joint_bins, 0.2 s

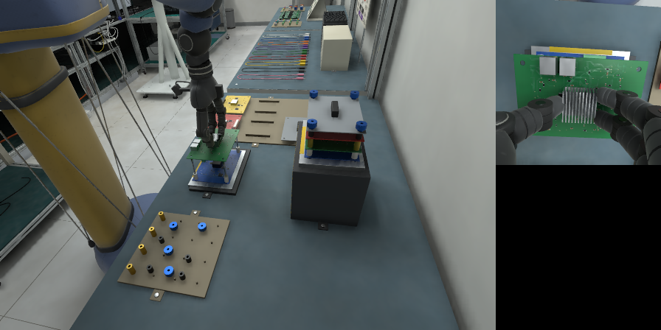R joints 81 63 -112 127 -68 -21 78, 505 -354 123, 1 0 -100, 31 95 0, 35, tips 0 -28 176, 15 29 178, -15 29 178. Torso joints 902. Base. Camera 570 -1029 538, 3 78 -62, 99 -10 -7

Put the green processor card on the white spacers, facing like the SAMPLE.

126 127 128 127 129 127 127 33 128 128 128 128 128 128 128 128 128 128 128 128 128
